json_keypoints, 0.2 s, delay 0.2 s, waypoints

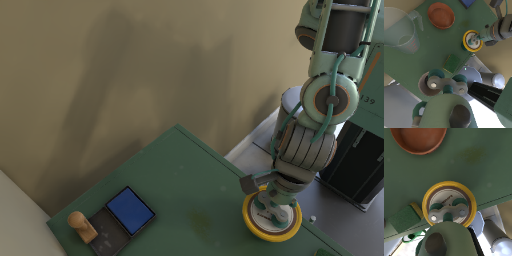R 509 -68 82, 22 -2 -97, -14 -99 -1, 40. L 526 176 232, 12 -47 -87, -87 -47 13, 40. Camera 770 14 639, -42 -48 -77, -71 70 -5
{"right": {"points": [482.1, -65.8, 198.6, 513.1, -38.5, 82.0, 504.5, -97.9, 81.2]}, "left": {"points": [511.7, 232.5, 337.1, 499.6, 162.0, 236.2, 552.0, 190.0, 228.1]}}

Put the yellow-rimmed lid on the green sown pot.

{"right": {"points": [427.6, -78.5, 295.1, 470.7, -52.9, 182.0, 462.1, -112.2, 181.2]}, "left": {"points": [511.2, 232.3, 337.6, 499.1, 161.8, 236.6, 551.5, 189.9, 228.6]}}
